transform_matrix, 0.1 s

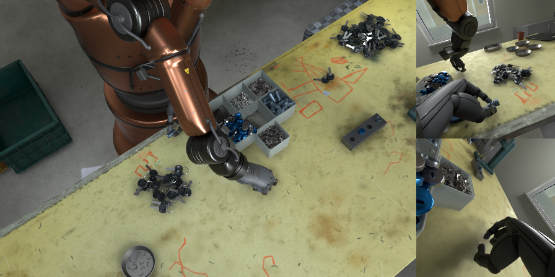R 634 55 4, 1 3 -100, 64 77 3, 5, tips 14 26 91, 15 52 92, 6 37 63, -9 34 55. L 410 -68 34, 17 -54 -82, -95 -30 0, 1, tips 13 -30 104, 13 -50 106, 6 -37 56, -8 -35 50. Camera 918 -171 913, -44 17 -88, 46 89 -6
right matrix: -0.766 0.643 0.014 0.634 0.643 0.765 0.026 0.055 0.006 0.029 -1.000 0.004; gripper: 0.005; thumb: 0.014 0.026 0.091; index: 0.015 0.052 0.092; middle: 0.006 0.037 0.063; ring: -0.009 0.034 0.055
left matrix: 0.246 -0.955 0.169 0.410 -0.786 -0.298 -0.541 -0.068 0.567 0.000 -0.824 0.034; gripper: 0.001; thumb: 0.013 -0.030 0.104; index: 0.013 -0.050 0.106; middle: 0.006 -0.037 0.056; ring: -0.008 -0.035 0.050

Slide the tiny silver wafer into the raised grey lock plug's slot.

right matrix: -0.766 0.643 0.014 0.634 0.643 0.765 0.026 0.055 0.006 0.029 -1.000 0.001; thumb: 0.014 0.027 0.091
left gripper: 0.000; thumb: 0.013 -0.035 0.103; index: 0.014 -0.045 0.104; middle: 0.006 -0.037 0.055; ring: -0.008 -0.035 0.049
